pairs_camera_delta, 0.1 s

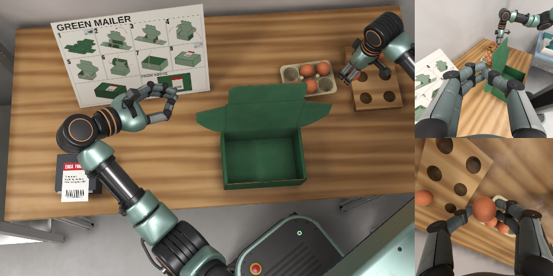R 436 -198 1310, 0 29 96, -75 64 -20, 37, tips 0 -27 145, 12 27 146, -12 26 147. L -83 -95 999, 76 -37 54, 56 79 -24, 0, tips 0 4 145, 12 -5 146, -12 -4 146. Base. Camera 1322, 0 -29 -96

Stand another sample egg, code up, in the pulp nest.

R: position x=-56 y=-12 z=+3 rotation rx=+0.4 ry=+0.5 rz=+1.4 grip=-14 thumb thumb_x=+0 thumb_y=+6 thumb_z=-1 index index_x=+0 index_y=-4 index_z=-1 middle middle_x=+0 middle_y=-5 middle_z=-1 | L: position x=+0 y=+0 z=+0 rotation rx=+0.1 ry=+0.1 rz=+0.0 thumb thumb_x=+0 thumb_y=-1 thumb_z=+0 index index_x=+0 index_y=+0 index_z=-1 middle middle_x=+0 middle_y=+2 middle_z=-1 | base forward=+0 left=+0 turn_left=+0.0
